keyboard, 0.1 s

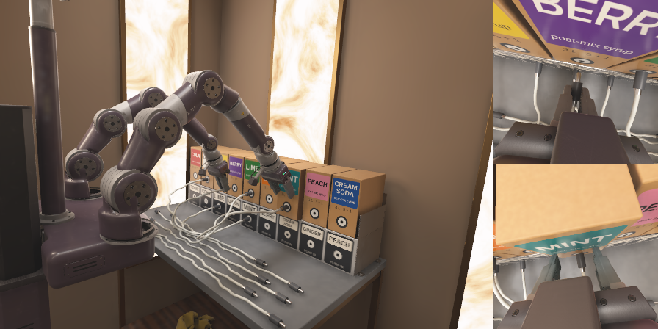R 149 264 1022, 43 80 41, 69 0 -72, 56. L -83 314 1239, 30 91 29, 69 0 -72, 16. Base. Camera 488, 1 16 99, 100 -5 0

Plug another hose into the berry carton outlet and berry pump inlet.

R> d1 w2 L> x16
